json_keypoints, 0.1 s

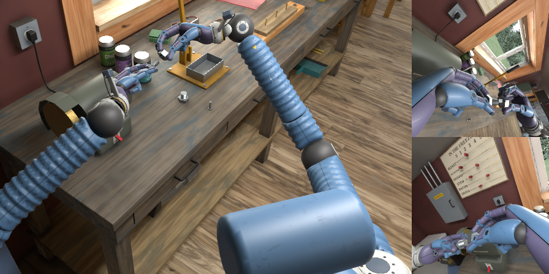R 806 -100 342, -37 87 -31, 90 42 11, 23, tips 14 26 145, 24 63 142, 6 65 142, -9 36 57. L 774 -32 319, 32 -94 9, -89 -26 38, 20, tips 15 -26 145, 24 -63 142, 6 -60 142, -10 -36 57. Camera -115 274 964, 63 -36 -69, -44 -90 6
{"right": {"points": [850.6, -204.7, 379.5, 786.6, -108.9, 339.6, 825.4, -90.7, 344.4], "thumb": [14.0, 25.7, 144.7], "index": [24.0, 62.7, 142.2], "middle": [5.5, 64.9, 142.2], "ring": [-9.0, 35.7, 57.4]}, "left": {"points": [735.4, 80.6, 307.7, 755.9, -37.8, 326.7, 791.6, -27.2, 311.4], "thumb": [15.3, -26.4, 144.9], "index": [23.7, -62.8, 142.5], "middle": [6.4, -60.3, 142.4], "ring": [-9.5, -35.7, 57.2]}}

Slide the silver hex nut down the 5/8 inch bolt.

{"right": {"points": [852.2, -201.0, 378.0, 791.9, -103.1, 341.1, 816.4, -90.8, 343.9], "thumb": [15.2, 44.0, 143.6], "index": [22.1, 53.0, 138.7], "middle": [5.7, 54.0, 137.6], "ring": [-9.0, 35.1, 57.8]}, "left": {"points": [735.3, 80.3, 307.7, 762.5, -36.2, 323.9, 785.0, -29.5, 314.3], "thumb": [18.1, -54.3, 142.2], "index": [20.9, -45.7, 136.4], "middle": [5.8, -46.7, 135.5], "ring": [-9.5, -35.8, 57.2]}}
